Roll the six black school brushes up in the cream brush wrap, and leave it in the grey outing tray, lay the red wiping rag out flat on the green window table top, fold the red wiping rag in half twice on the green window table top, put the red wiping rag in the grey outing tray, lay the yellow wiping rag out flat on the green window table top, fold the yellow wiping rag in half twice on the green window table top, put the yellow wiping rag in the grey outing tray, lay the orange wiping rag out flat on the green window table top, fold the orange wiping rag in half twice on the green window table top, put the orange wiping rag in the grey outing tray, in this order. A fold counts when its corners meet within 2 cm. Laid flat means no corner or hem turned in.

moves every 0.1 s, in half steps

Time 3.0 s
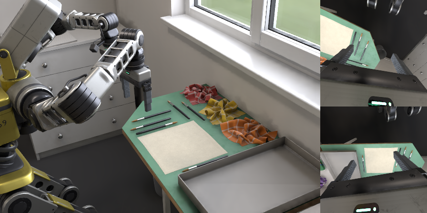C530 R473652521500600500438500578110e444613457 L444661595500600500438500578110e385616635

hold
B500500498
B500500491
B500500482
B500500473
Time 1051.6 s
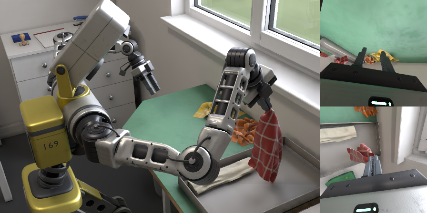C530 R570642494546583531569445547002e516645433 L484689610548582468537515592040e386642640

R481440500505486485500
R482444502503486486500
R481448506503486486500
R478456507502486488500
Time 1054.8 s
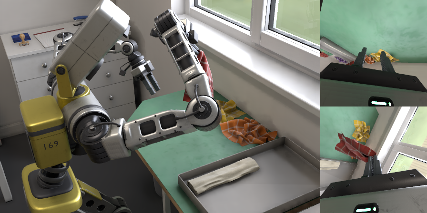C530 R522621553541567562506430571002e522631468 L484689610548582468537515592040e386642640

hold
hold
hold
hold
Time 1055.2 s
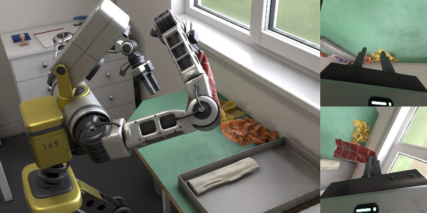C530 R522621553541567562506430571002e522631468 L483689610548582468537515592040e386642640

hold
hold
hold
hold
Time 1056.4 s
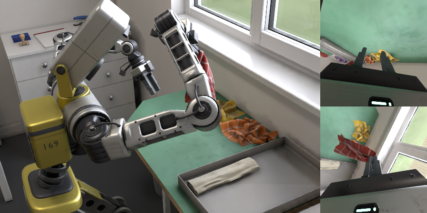C530 R522621553541567562506430571002e522631468 L483689610548582468537515592040e386642640

hold
hold
hold
hold
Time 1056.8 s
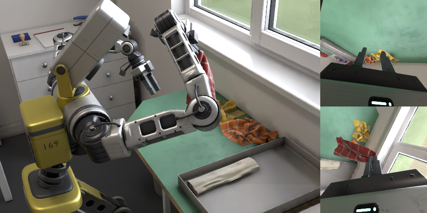C530 R522621553541567562506430571002e522631468 L483689610548582468537515592040e386642640

hold
hold
hold
hold
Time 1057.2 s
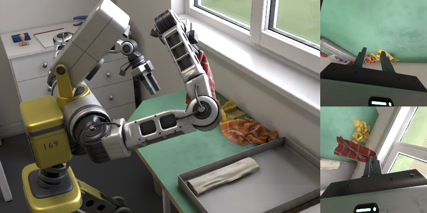C530 R522621553541567562506430571002e522631468 L483689610548582468537515592040e386642640

hold
hold
hold
hold
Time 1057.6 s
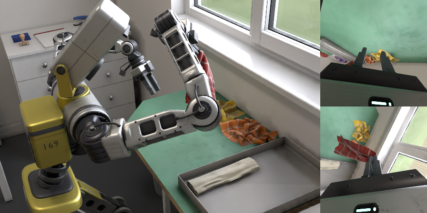C530 R522621553541567562506430571002e522631468 L483689610548582468537515592040e386642640

hold
hold
hold
hold
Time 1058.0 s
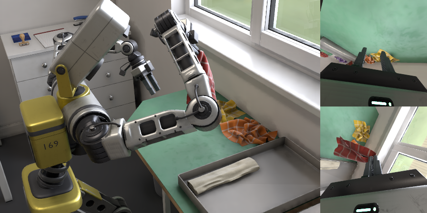C530 R522621553541567562506430571002e522631468 L483689610548582468537515592040e386642640

R500500500497498497500 L501498498497496501500
R501500498496498494500 L502496494493492502500
R501502498491496490500 L502494488489486502500
R503504499487494487500 L504490482482482502497
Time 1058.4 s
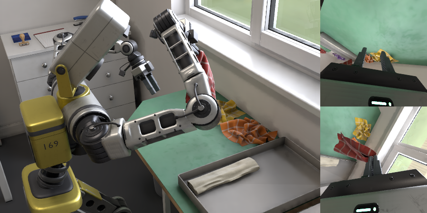C530 R522622553543568560501433575002e522630469 L484688608549580467529521593040e386642640

R502506501482492485500 L505486479478478503500
R503506499480492485500 L506486475473476504500
R503506499481490483500e493478502 L508484471473476506500
R504508499479490482500e491472495 L508482469473476506500
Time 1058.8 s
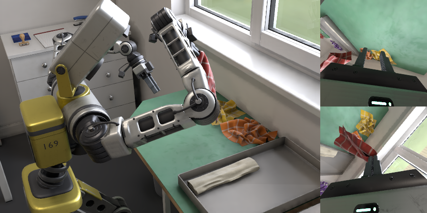C530 R523623553548570553488445583002e521627470 L485685602553575461512539591037e386642640

R505510498478490484500e492476499 L508478465473476506500
R504508499479490487500e492484504 L508478463470476507497
R503508499479488488500e491480501 L510478463470478507500
R503510499477488488500e488474498 L510476463470480509500
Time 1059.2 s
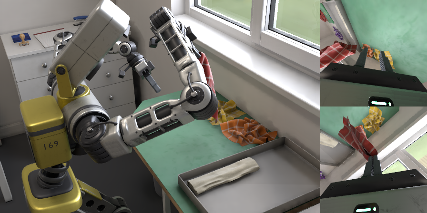C530 R524625553551573545477461589002e519622470 L488680595557569455495558581034e387641640

R505508498477488488500e491478501 L509476461470480509500
R505510498479488488500e494486506 L509478461470480509497
R504510499478490490500e491482508 L510480465469480511500
R503508499478488490500e487474502 L507480467469480511500
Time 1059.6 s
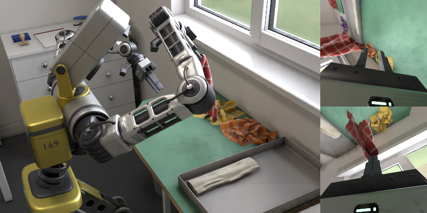C530 R525627552554576537467479592002e517618471 L490675587559562449478574564031e389639640

R503506499477488492500e488478504 L506482470469482511500
R503506499477488492500 L507484473469484511500
R502506501479488493500e489484507 L508488477471484511500
R503504499483490494500e487476500 L505488480475486511500
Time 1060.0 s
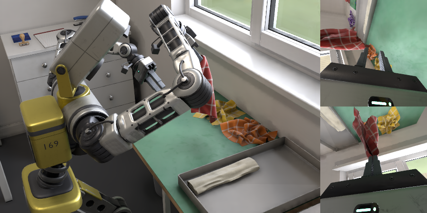C530 R525628552555578530458495590002e515614472 L491672581561555443465583543031e391639640

R501502498489494496500 L503490486483492507500
R500502500492496497500 L501496492490496505500
L501500496495498502500
hold
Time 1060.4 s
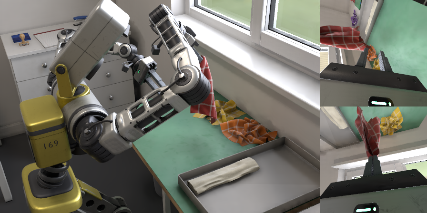C530 R525629552555579528455500589002e514611472 L491671580561553442461585536031e391638640

hold
hold
hold
hold
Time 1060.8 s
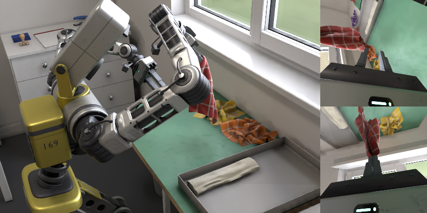C530 R525629552555579528455500590002e514611472 L491671580561553442462585537031e391638640

L497500501
hold
hold
hold
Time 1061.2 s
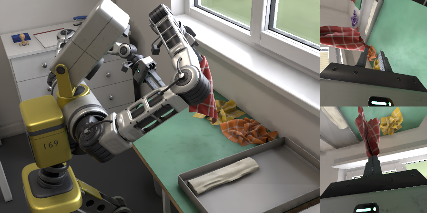C530 R525629552555579528455500590002e514611472 L491671580561553442462585537031e391638640

hold
hold
hold
hold
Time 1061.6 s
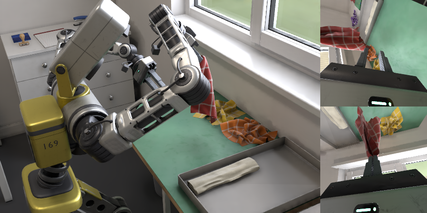C530 R525629552555579528455500590002e514611472 L491671580561553442462585537031e391638640

hold
hold
hold
R504500501500502500500 L503500499501500498500
R506498502500504500500 L504500499504500495500
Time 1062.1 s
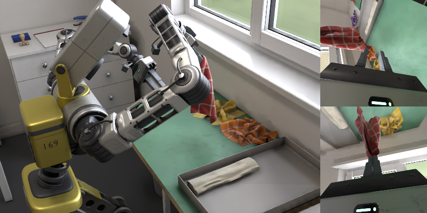C530 R526629552555579527456500590002e514611472 L491671580562553442462585537031e391638640

R509498503500508500500 L507500498508500490500
R513496506500514500500 L512500496511500487500
R516496510500516500500e488486517 L516500495515500482500
R518494510500516500500e486482516 L519500494520500479500
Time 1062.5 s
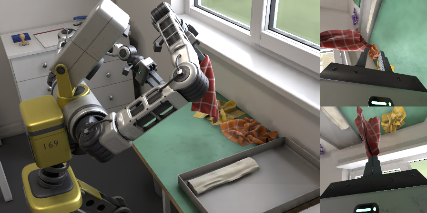C530 R528628553557579522464500593002e512610475 L494671579567551446470585543031e392637640

R520492509500516500500e487486519 L520500492522500478500
R522494510500514500500 L524500491522500478500e522482497
R524494510501514498500 L525500489524500479500e528490499
R523494512501516498500 L526500486526500479500e534498501
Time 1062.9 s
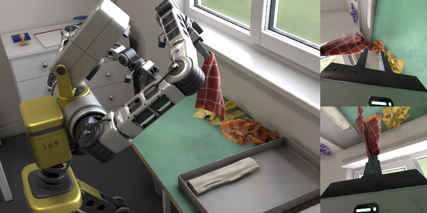C530 R533627556559579516474500597002e510608480 L498671577574549454483580558031e397634640

R521494512500516500500 L527498484526500479500
R520496511500516500500e485488525 L529498484526498479500
R518494508500516500500e482484521 L529496484528498480500
R514494507500514500500e483486519 L527498482527498482500
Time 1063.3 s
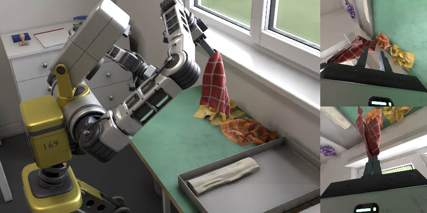C530 R537626558561579509486500599002e507606485 L504671573581546464494569573031e406635640

R511496506500510500500 L528498480529498482500
R507498504500506500500 L526498479529496482500
R504500501501504498500 L524498479530496485500
L522498478530496485500
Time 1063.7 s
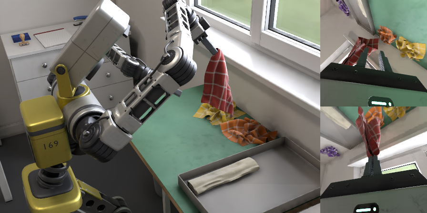C530 R539625559561579505492500600002e506605487 L510671569587542475499552586031e417635638

R500500500500500500500 L523498476532496488500
L519498477532496488500e562480473
L518496479532496488500e560476468
L516498478533496490503
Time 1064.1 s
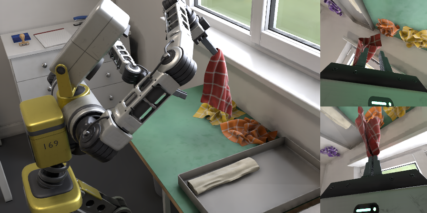C530 R539625559561579505492500600002e506605488 L514670564592538487501530595031e430632633

L513500479532496492500
L512498483532496494500
L509498486527496494500
L506500487522496497500
